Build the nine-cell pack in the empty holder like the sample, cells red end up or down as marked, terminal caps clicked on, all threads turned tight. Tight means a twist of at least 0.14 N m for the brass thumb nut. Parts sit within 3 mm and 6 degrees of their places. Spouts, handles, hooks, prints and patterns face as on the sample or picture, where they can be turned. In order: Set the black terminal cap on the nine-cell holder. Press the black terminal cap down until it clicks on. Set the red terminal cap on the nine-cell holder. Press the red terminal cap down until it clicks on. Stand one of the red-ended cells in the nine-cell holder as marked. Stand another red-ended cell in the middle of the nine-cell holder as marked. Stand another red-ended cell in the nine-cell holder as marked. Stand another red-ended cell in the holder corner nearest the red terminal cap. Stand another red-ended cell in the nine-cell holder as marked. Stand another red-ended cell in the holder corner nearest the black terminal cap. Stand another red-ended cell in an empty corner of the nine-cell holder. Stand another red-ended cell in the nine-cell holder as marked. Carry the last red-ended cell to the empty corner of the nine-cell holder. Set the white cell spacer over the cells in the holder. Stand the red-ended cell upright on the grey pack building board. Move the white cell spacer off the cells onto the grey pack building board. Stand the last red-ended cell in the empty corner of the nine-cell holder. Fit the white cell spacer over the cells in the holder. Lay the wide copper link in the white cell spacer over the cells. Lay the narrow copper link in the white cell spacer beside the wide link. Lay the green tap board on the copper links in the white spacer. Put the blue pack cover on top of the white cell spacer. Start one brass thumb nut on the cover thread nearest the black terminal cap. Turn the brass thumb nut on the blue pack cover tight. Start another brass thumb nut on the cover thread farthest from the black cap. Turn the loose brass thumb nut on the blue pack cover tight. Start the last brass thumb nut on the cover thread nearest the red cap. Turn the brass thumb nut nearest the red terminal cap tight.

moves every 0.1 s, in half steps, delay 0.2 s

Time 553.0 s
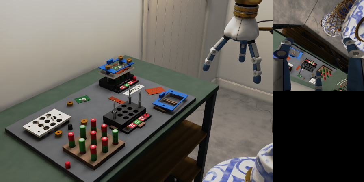C529 R572587444500600500447500415142t500418647i571541647m429541647e591503368

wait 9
R500502500
R500512500t500506500i495497500m505497500
R500520500t500512500i490494500m510494500
R500514500i490494500m510494500
Rt500509499i491495499m509495499
Rt500506500i491495500m509495500
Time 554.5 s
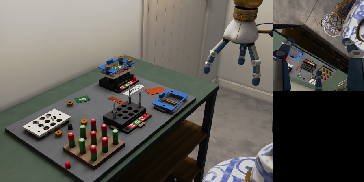C529 R572589444500600500447500415136t500424647i566538647m434538647e591503368

Rt500506500i490495500m510495500
Rt500506500i490494500m510494500
Rt500507500i490494500m510494500 B502499499
Rt500507500i490494500m510494500 B507497497
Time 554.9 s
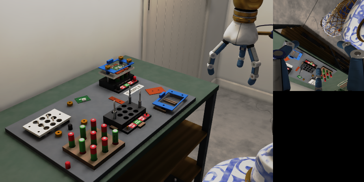C529 R572590444500600500447500415111t500434647i554531647m446531647e591503368

Rt500508500i490494500m510494500 B516494495
Rt500508500i490494500m510494500 B525490492
Rt500509500i490494500m510494500 B533487489
Rt500509500i489494500m511494500 B538485487
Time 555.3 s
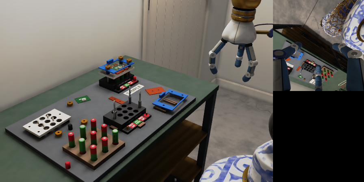C529 R571590447500600501446500416088t500443647i543525647m457525647e589503371

Rt500509500i489494500m511494500 B542483486
Rt500512500i489494500m511494500 B544482485
Rt500512500i489494500m511494500 B544482485
Rt500512500i495497500m505497500 B542483486
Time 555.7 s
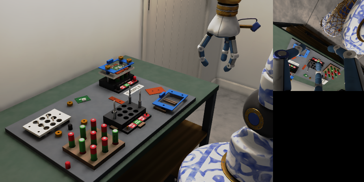C529 R564590462500600501443500418062t500453647i531518647m469518647e579503386

Rt500512500i495497500m505497500 B539485487
Rt500512500i497498500m503498500 B533487489
Rt500503499i495497498m505497498 B526489491
Rt500512495i482489491m518489491 B518493494
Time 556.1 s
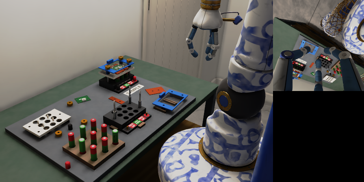C529 R556590480500600500440500420039t500468647i522513647m478513647e568503402

Rt500504500i499499500m501499500 B510497497
R501500497500500500500t500508498i493496497m507496497
Rt500514495i487493492m513493492
Rt500498501i505503502m495503502
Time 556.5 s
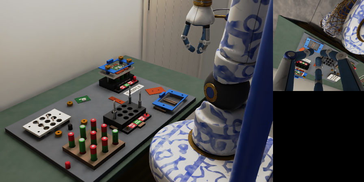C529 R553590488500600500438500421014t500479644i511506642m489506642e563503410

Rt500495503i509505504m491505504
hold
hold
hold
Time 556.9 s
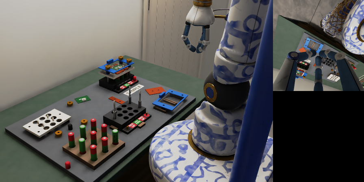C529 R553590488500600500438500421020t500480646i515508645m485508645e563503410

R486490497500512500500t500499500i502502501m498502501
R470486491500528500500t500499500
R443508482500552500500
R417534475500576500500
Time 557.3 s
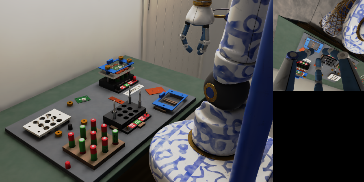C529 R551588487500600500433500426028t500478647i519511646m481511646e563503410

R402546471500588500500
R398548469500594500500
R397550470501596502500
R394550469501596502500
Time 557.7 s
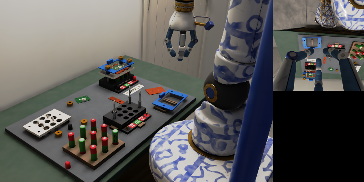C529 R535594483501600500406501465029t500477647i519512647m481512647e561503411

R395550468499596503500
R395550468499596503500
R397550470501596502500
R397550470501596502500
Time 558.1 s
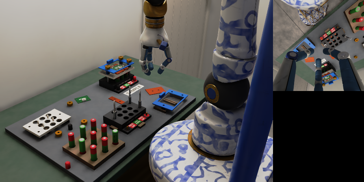C529 R513605476501600500407501536029t500477647i519512647m481512647e554503418

R395550468499596503500
R394550469499596503500
R395550471501596502500
R395550471501596502500
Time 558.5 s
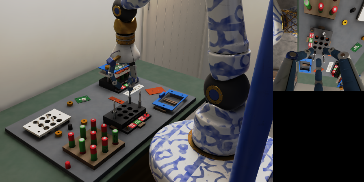C529 R490616469501600500454501589029t500477647i519512647m481512647e542506428

R395550468502594503500
R397550470502594503500
R402550474501590502500
R413548476501578502500
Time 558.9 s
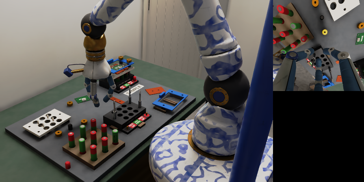C529 R467627462501600500524500597029t500477647i519512647m481512647e523513434

R445540486501550502500
R477530494501522502500
R493520500501508502500
R496512501501504502500
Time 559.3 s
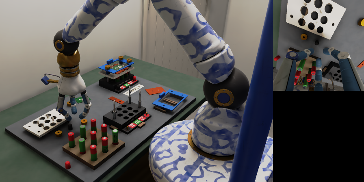C529 R449638457501600500571500570029t500477647i519512647m481512647e507523432

R498506501
R500502500
hold
R500500500
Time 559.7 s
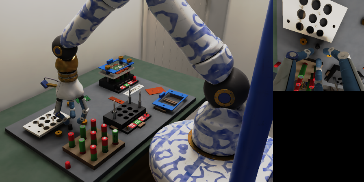C529 R448641456500600500574500567029t500477647i519512647m481512647e505525432

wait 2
R497500499500516500500
R496500498500534500500
R494498494500552500500
R494498494500560500500
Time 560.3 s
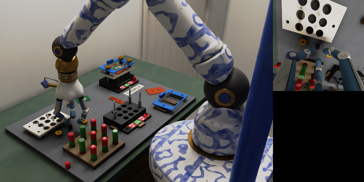C529 R448641456500600500577500563029t500477647i519512647m481512647e504525432

R495498496500546500500
R496498498500528500500
R499500498500516500500
R500500500500510500500
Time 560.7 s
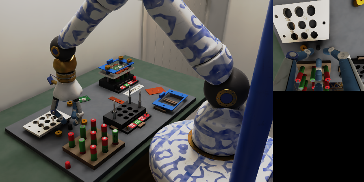C529 R447641455500600500596500528029t500477647i519512647m481512647e502525428

R500500500500508500500
hold
hold
hold
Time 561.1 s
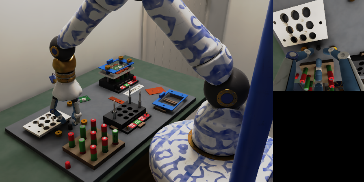C529 R446641455500600500598500520029t500477647i519512647m481512647e502525427

R500516500500502500500
R499532498500504500500
R500534500
R500526500
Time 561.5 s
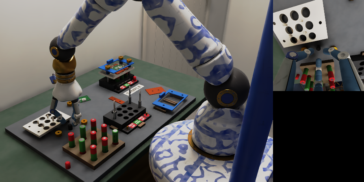C529 R446642455500600500598500519029t500477647i519512647m481512647e501526428

hold
R500504500
hold
hold
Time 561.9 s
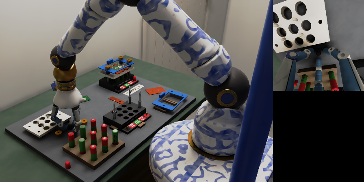C529 R446648455500600500598500518029t500477647i519512647m481512647e499529428

R500498500t500503500i497498500m503498500
Rt500509500i492495500m508495500
Rt500506500i496497499m504497499
Rt500505498i494496497m506496497
Rt500502500i498498500m502498500
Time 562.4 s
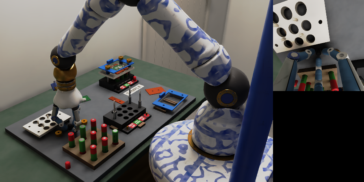C529 R446648455500600500598500518018t500484647i515509647m485509647e499529428

Rt500500501i501500500m503498500
Rt500499501
Rt500501499i498499499m501500500
Rt500504498i495497498m503499498
